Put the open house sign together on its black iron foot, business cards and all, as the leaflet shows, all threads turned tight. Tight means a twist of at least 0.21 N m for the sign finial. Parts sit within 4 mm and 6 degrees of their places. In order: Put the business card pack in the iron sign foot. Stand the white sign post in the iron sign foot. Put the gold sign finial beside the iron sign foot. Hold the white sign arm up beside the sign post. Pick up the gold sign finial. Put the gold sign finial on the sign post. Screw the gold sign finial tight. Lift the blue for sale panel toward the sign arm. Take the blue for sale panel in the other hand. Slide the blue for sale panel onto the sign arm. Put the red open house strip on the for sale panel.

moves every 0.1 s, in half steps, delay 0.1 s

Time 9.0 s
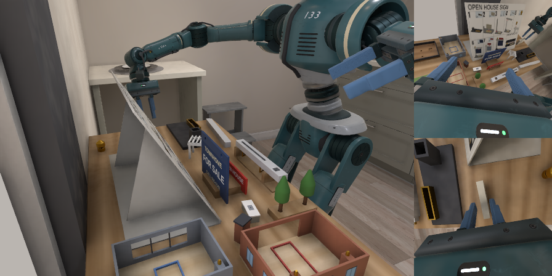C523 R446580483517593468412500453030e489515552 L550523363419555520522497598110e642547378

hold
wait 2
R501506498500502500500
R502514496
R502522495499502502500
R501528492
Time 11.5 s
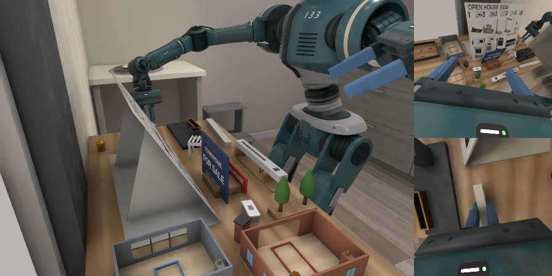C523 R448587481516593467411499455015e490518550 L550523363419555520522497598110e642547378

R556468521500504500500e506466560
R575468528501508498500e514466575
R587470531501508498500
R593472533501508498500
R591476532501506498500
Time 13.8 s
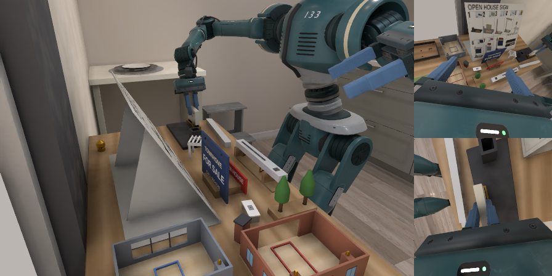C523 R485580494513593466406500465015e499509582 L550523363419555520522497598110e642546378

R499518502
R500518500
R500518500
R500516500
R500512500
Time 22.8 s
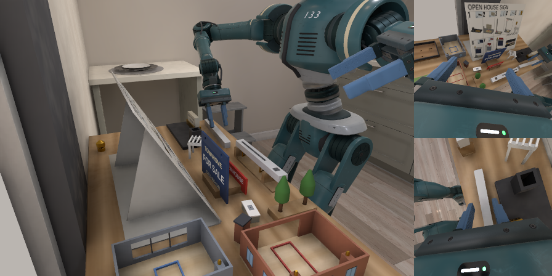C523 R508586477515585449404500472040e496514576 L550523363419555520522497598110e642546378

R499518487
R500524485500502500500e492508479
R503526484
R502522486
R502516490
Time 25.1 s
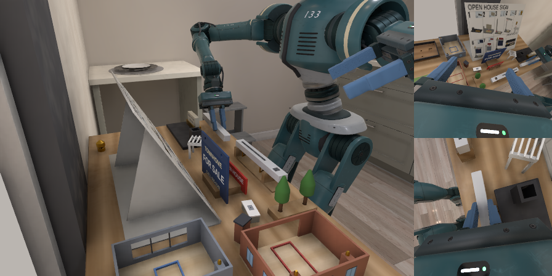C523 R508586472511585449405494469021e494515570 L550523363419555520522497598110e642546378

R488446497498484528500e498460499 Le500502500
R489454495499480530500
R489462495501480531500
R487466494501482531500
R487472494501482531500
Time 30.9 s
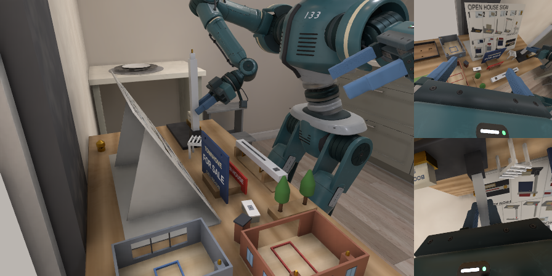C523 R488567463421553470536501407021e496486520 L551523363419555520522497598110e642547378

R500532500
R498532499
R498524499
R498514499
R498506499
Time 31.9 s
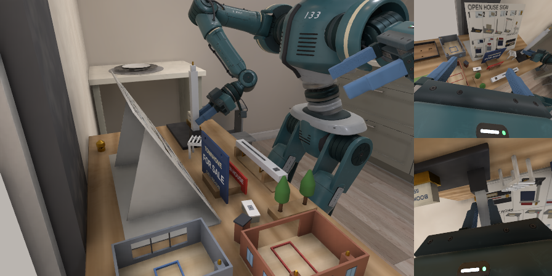C523 R488576463420553470535501407028e495493517 L551523363419555520522497598110e642547378

hold
hold
hold
R502498501
R507494503
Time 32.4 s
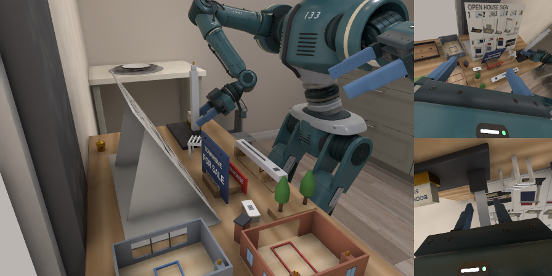C523 R488576463421553470536501407046e495493517 L550523363419555520522497598110e642547378

R513490506
R519482511498500499500e505484498
R522472519496502498500
R514460528491506496500
R501450538484508493500
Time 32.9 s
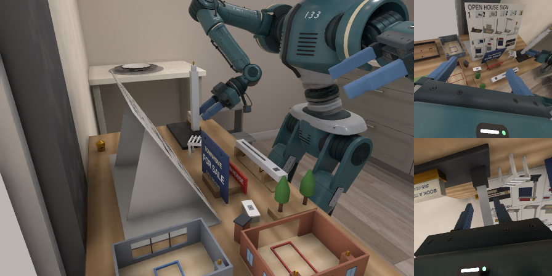C523 R493571467421553470535498406046e496489517 L551523363419555520522497598110e642547378

R483446547478512490500
R469448550473514488500
R462456544472514485500
R459464541472514485500
R458476534472516485500e502520617
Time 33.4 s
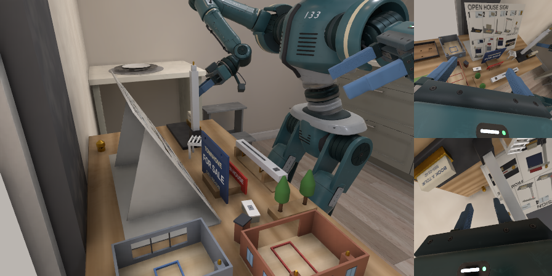C523 R486557479423555466522472406046e494481543 L550523363419555520522497598110e642547378

R458484529472516485500e503550615
R457492527470516484500e508556603
R457496522470516484500e515540584
R459498517473516483500e517534565
R458500514473516483500e517542558
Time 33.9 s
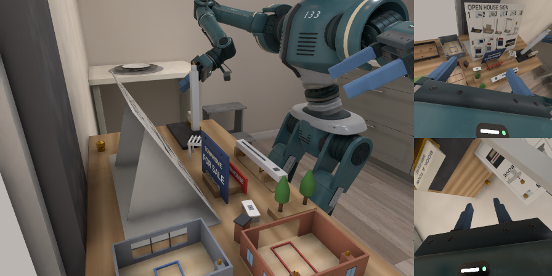C523 R474553487427556462501445416046e497490572 L550523363419555520522497598110e642547378

R458504514473516483500e516538547
R457506511473516483500
R457506507473516483500
R459508503473516481500
R460508502473516481500
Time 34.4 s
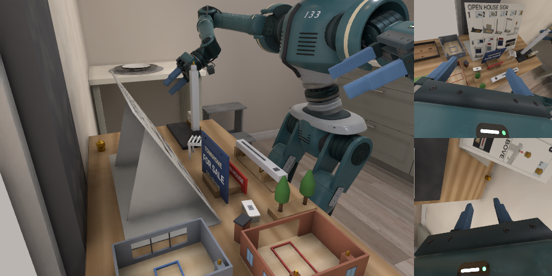C523 R462555490430558458479427435046e501499583 L550523363419555520522497598110e642546378

R460512502473518481500
R460512497473516481500
R459514494473516481500
R459514494475518482500
R462514492475516482500
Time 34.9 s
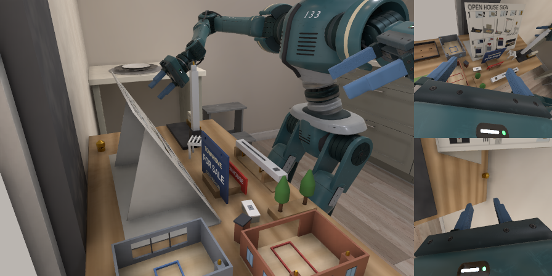C523 R451558489433559454456419461046e501503585 L550523363419555520522497598110e642546378

R461516489474516480500e492510488
R462516487474518480500e490508484
R463516485476518480500
R465518484476516480500
R468520483476516480500
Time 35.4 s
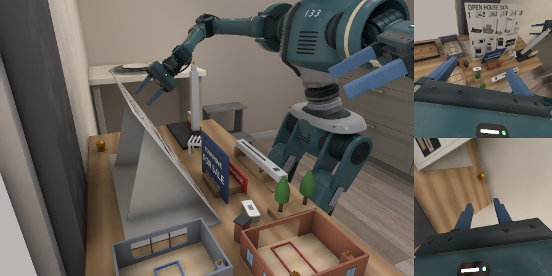C523 R440562486437560450436424489046e499507581 L551523363419555520522497598110e642546379

R469518481477518479500
R468518479477518479500
R471520478477518479500
R472520479477518479500
R473518477477516479500
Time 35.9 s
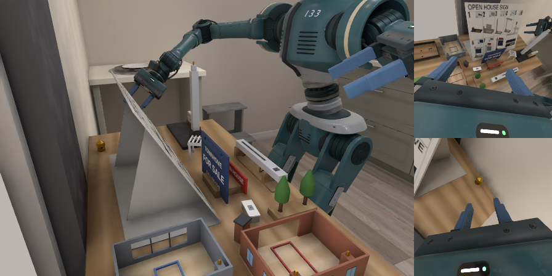C523 R431568480441561446422440517046e496512575 L550523363419555520522497598110e642546379

R476522476479516478500
R479520473479518478500e490512469
R482522472478518477500e492514470
R482520472478518477500e494518471
R485522471479518478500e493518466
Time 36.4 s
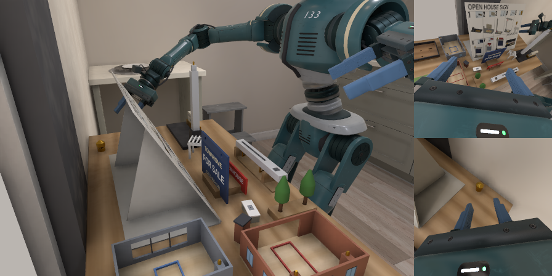C523 R425574473446561443416465541046e493517566 L550523363419555520522497598110e642547378

R487526470479518478500
R488524468479518478500
R491526467481516478500
R490524469486514483500
R488524473489510486500
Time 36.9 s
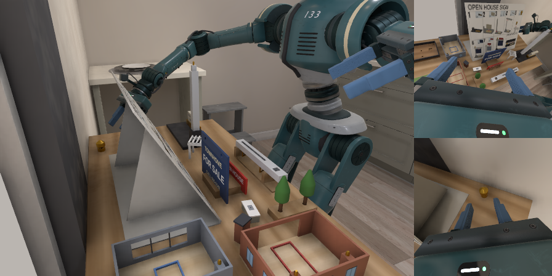C523 R421581464450561439420492559046e491523556 L550523363419555520522497598110e642546378

R488520477493506490500
R489518482497504497500
R491510487498502499500
R494506493
hold
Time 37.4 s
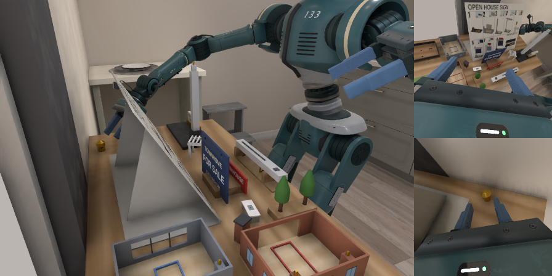C523 R418585459450561439422500563046e491527548 L550523363419555520522497598110e642546378

R500502500
hold
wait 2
R494500499
R489500500
R485502495
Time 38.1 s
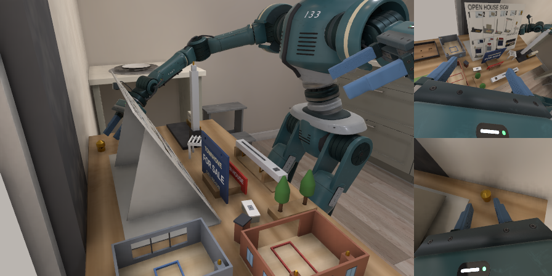C523 R418586459450561439422500563046e491528546 L550523363419555520522497598110e642546378

R480508491
R478514481
R477520479
R479520479
R484518482
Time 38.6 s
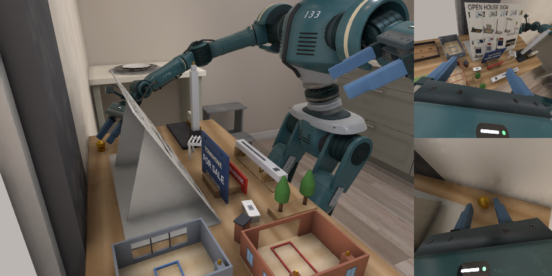C523 R412588455451562439422500563046e493532537 L550523363419555520522497598110e642546378

R491512487
R494508493
hold
hold
hold
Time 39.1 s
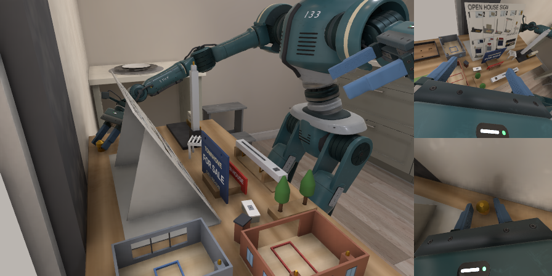C523 R410592452451562439422500563046e495536528 L550523363419555520522497598110e642546378

R500500500500500500460
R500500500500500500460
R500500500500500500460
R500500500500500500463
hold
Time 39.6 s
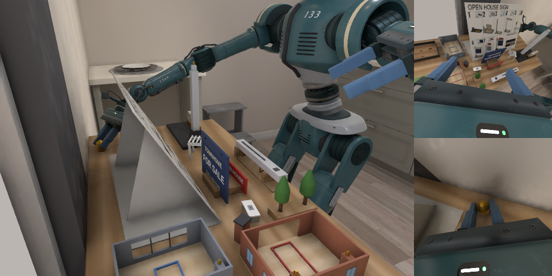C523 R410592452451562439422500563027e495536528 L550523363419555520522497598110e642546378

hold
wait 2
R500492500
R504482502
R516472509500496500500
R530464516502492501500
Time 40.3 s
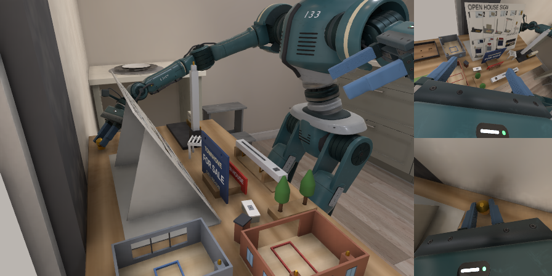C523 R411589452451562439422500563026e494534530 L550523363419555520522497598110e642546378

R550458525503490499500
R571458532502488496500
R585460541502484496500e498448602
R590464543501482498500
R593468547501482498500
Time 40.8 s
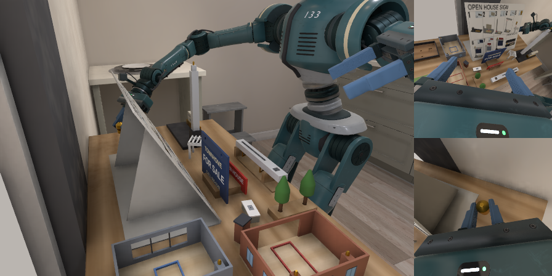C523 R428578461458563435415499553026e491522554 L550523363419555520522497598110e642547378

R595472547503482499500
R595474547503482499500
R594478549501482498500e531478578
R593482551501480498500
R593484551501480498500
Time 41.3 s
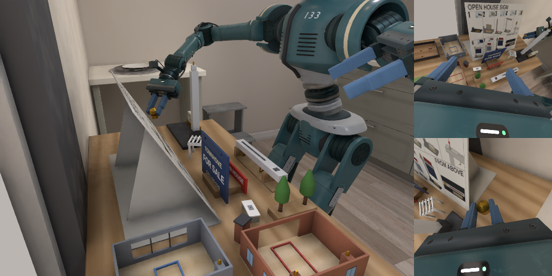C523 R454571475470564430408499539026e497515578 L550523363419555520522497598110e642547378

R593488551501480498500
R595492552500480500500
R594498554498478499500e554492564
R593504556498476499500e557490559
R585514554498474499500e557500552
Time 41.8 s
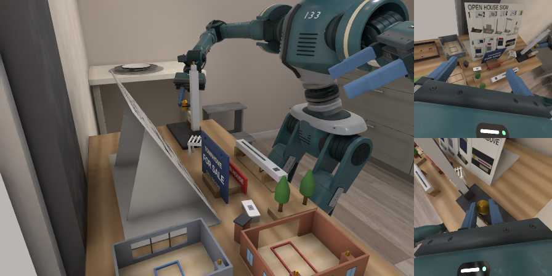C523 R480569490484564425402500521026e511513597 L550523363419555520522497598110e642547378

R578524551498470499500
R562536543496470500500
R543546535496472500500
R524552524496478500500
R511550514497484501500
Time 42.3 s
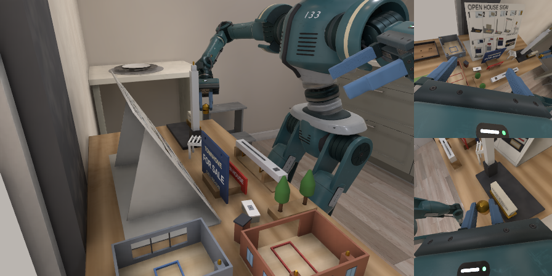C523 R497579502504562422400500495026e523514608 L551523363419555520522497598110e642547378

R504542506500490500500
R502532501
R500522500
R499514502
hold
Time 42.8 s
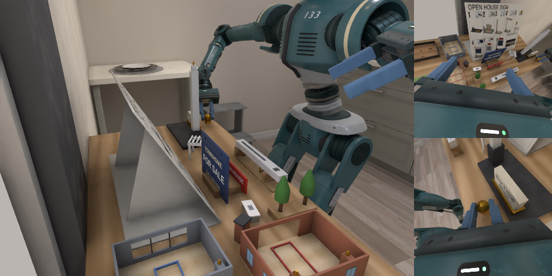C523 R498588503508562422401500490026e521518606 L550523363419555520522497598110e642547378

hold
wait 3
R500504500
R500508500
R501510498
R503514499
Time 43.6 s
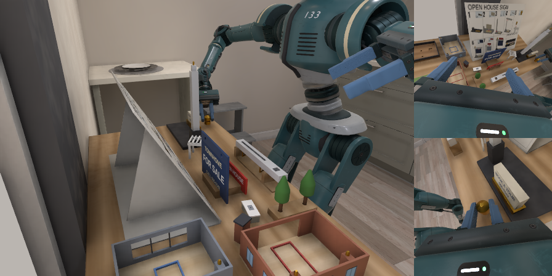C523 R498589503508562422401500490026e521519605 L550523363419555520522497598110e642547378

R502514501497500501500
R499512502
R500508500500500500500
R500506500
hold
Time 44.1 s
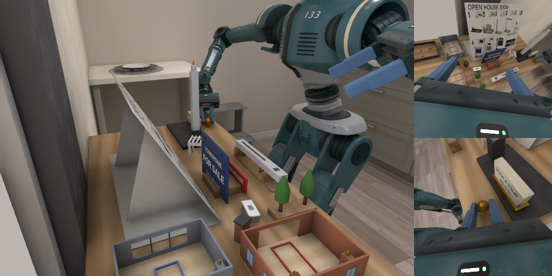C523 R498592503508561421401500489026e520520605 L551523363419555520522497598110e642547378

hold
R500506500502500501522
hold
R500506500501500498500
hold
R500498500
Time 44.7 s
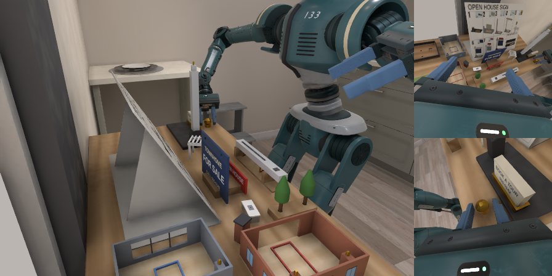C523 R498593503508561421401500489046e520520605 L550523363419555520522497598110e642547378

hold
R501496503
R500492509
R498484519
R496474529
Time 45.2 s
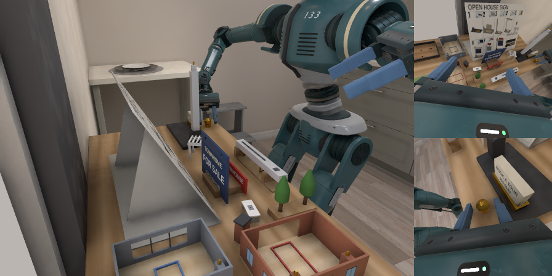C523 R499592504508561422401500489048e521520605 L550523363419555520522497598110e642547378

R496464529
R500454520502500501500
R507454499504498502500
R513460471505496502500
R522472442510496502500
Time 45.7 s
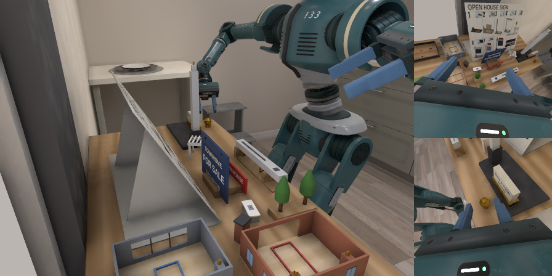C523 R499582509508562422401499489048e527515610 L551523363419555520522497598110e642547378

R529486421514496504500e437502456
R534494410514494504500
R535496404514494504500
R535498404516494503500
R535496404516494503500
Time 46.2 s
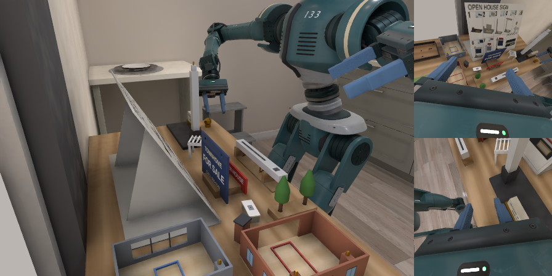C523 R507578487510571431401498483048e510516596 L550523363419555520522497598110e642546378

R535496404515496505500e428504382
R534496406514496504500e441500372
R535496404514494504500e454496365
R535496404514492504500
R535496404514492504500
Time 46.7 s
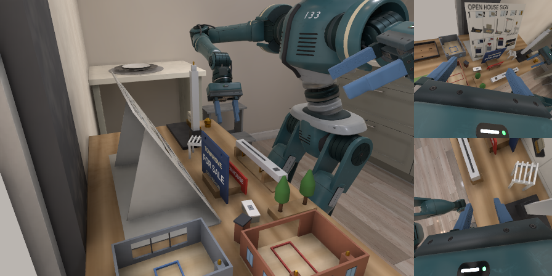C523 R517577460511581443403497477048e492517563 L550523363419555520522497598110e642546378

R537496405514494502500
R537494405514494502500
R537496405514492504500
R537496405514492504500e528486379
R535496408514494502500e539488386
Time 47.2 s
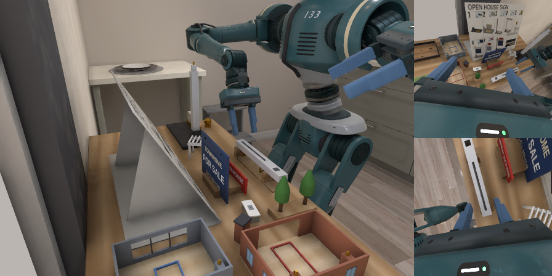C523 R526575433512589456405498470048e491516526 L550523363419555520522497598110e642546378

R530500419512494503500e543496401
R526508433508494501500e541506424
R518512451506496501500e533510447
R510516467e524506462
R504516482e512508483
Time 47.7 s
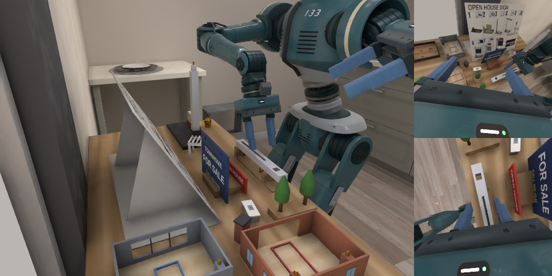C523 R534577412513593466406501465048e502515501 L550523363419555520522497598110e642546378

R501510492
R501508498
hold
R500502500
hold
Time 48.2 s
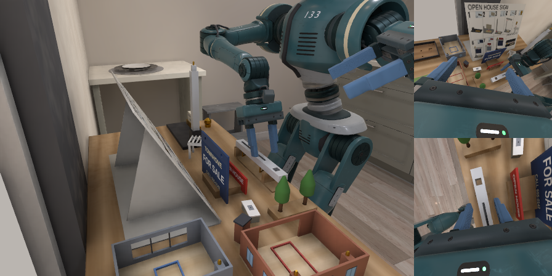C523 R535579410513593466406500465048e504516498 L550523363419555520522497598110e642546378

hold
hold
R501506498502500501500
R502512496
R502518495
R503522493
